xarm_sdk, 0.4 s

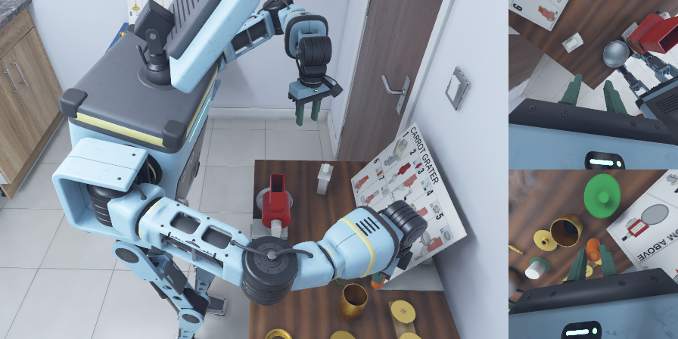R 605 -167 966, 1 1 -100, 39 92 2, 25. L 379 200 1134, 1 -2 -100, -78 -62 1, 41. Base. Camera 385 -692 1798, -13 70 -70, 98 18 0
right.set_servo_cartesian([604.9, -166.6, 966.1, 179.0, 0.2, 156.9])
right.set_gripper_position(191)
left.set_servo_cartesian([378.5, 200.1, 1134.4, 179.6, -1.0, -51.5])
left.set_gripper_position(316)
base.move(0.0, 0.0, 0.0)

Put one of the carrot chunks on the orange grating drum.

right.set_servo_cartesian([542.0, -107.2, 1023.6, 177.2, -0.7, 165.8])
right.set_gripper_position(0)
left.set_servo_cartesian([378.2, 199.6, 1134.4, 179.7, -1.0, -51.5])
base.move(0.1, 0.0, 0.0)
